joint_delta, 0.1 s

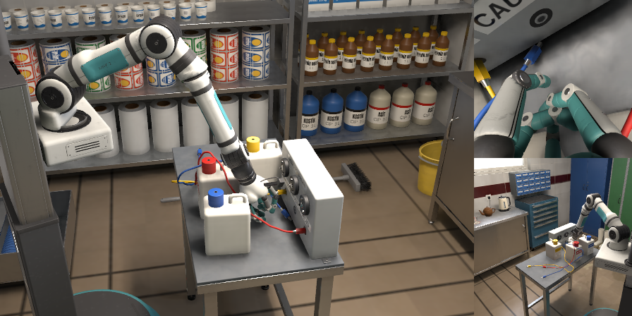R joints 37 56 100 80 8 76, 568 -342 38, 39 -12 -91, -90 16 -40, 21, tips 0 -20 146, -15 3 116, 13 18 147, -8 11 147, 21 8 90. Torso joints 788. Base. Camera -238 -1560 1071, 43 75 -49, 87 -50 -1

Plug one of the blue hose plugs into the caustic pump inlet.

R499498500570505442499t500501500i498503496m500500500r500500500l499499503 B500500500
